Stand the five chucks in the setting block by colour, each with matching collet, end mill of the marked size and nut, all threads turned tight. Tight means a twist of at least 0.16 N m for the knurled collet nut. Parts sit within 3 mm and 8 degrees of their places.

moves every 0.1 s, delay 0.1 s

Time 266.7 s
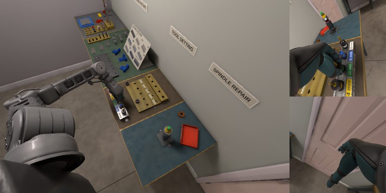C556 R589575165499600500589501546096t515488623i521606624m504606625r487607622e543592096 L456679367500600500420500560018t514471624i524438625m506437625r490457556e388610315 E563556

L500500500500514501500t500503500i500497500m500497500
L500500501500493501500t500504500i500496500m500496500
L500500500500470500500t500504500i500496500m500496500
L500501500500454500500t500502500m500497500e479513460
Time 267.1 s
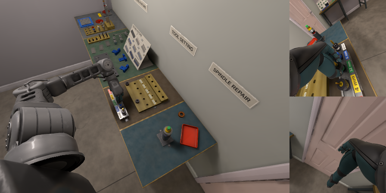C556 R589575165499600500589501546096t515488623i521606624m504606625r487607622e543592096 L456679367500600500434500575026t514474624i524434625m506434626r490457556e390609318 E563556

L499501499500445500500i500498500m500498500r500501502
L500500500500443500500r500501505
L500500500500442499500t501500500r500503506e488519442
L500500500500442499500r500502507e497524441
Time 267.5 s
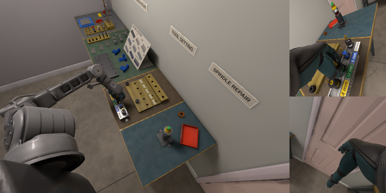C556 R589575165499600500589501546096t515488623i521606624m504606625r487607622e543592096 L456679367499600500401499510029t514476624i524432625m506431626r490458559e383615298 E563556

L500500500501442500500i500499500e505526443
L501500500501442500500r500500504
L501500500501445500500
L501500499500448500500
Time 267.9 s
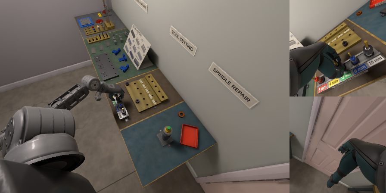C556 R589575165499600500589501546096t515488623i521606624m504606625r487607622e543592096 L455679367499600500418499443030t515476624i524431625m506431626r490460565e385623281 E563556

L501500500500449500500t500495500i500505500m500506500
L501501500500447500500e558540469
L501501499500452500500t500495500i500506500m500506500e545528484
L501500499500471501500t500501500i500506500m500506500
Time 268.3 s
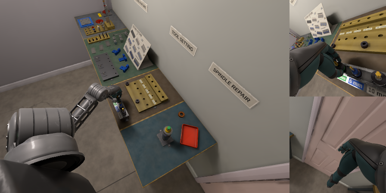C556 R589575165499600500589501546096t515488623i521606624m504606625r487607622e543592096 L456679367501600500485500401022t515473625i524435626m506436626r490460566e407641264 E563556

Lt501499500i499501500m500501500
L501500500500499501500t501492498i499503499m500503498
Lt502485496i499505498m500504497r500500497
Lt502483495i499507498m500507497
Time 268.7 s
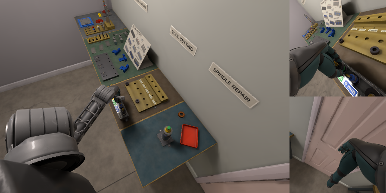C556 R589575165499600500589501546096t515488623i521606624m504606625r487607622e543592096 L456679367500600500501500400020t514472624i524436626m506438625r490460566e409642264 E563556

Lt502485496
Li498508497r500500497
hold
Lt502485496r500500497
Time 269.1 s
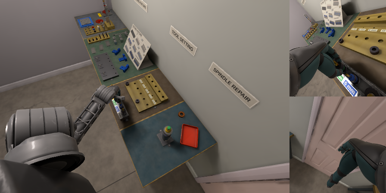C556 R589575165499600500589501546096t515488623i521606624m504606625r487607622e543592096 L456679367500600500501500400019t514471624i524437626m506438625r490460562e409642265 E563556

hold
Lr500499497
hold
hold
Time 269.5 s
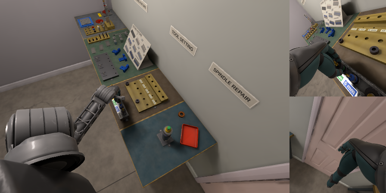C556 R589575165499600500589501546096t515488623i521606624m504606625r487607622e543592096 L456679367500600500501500400019t514471624i523437625m506438625r490459558e409642265 E563556

L501500501500522500500r500499498
L501500501499544500500
L499499501499555500500e430448538
L501499501500554499500t503482495i499508498m500508497r500499499
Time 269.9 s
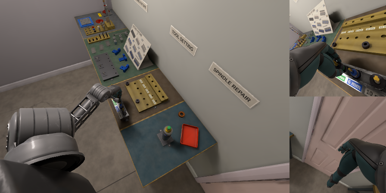C556 R589575165499600500589501546096t515488623i521606624m504606625r487607622e543592096 L456679367499600500455499411019t514471624i523437625m506439625r490458556e392631273 E563556

L501499500500553499500e454444550
L501500501500551499500m500507497
L501500500499551499500i499509497e488466548
L501500500499551499500e504489539
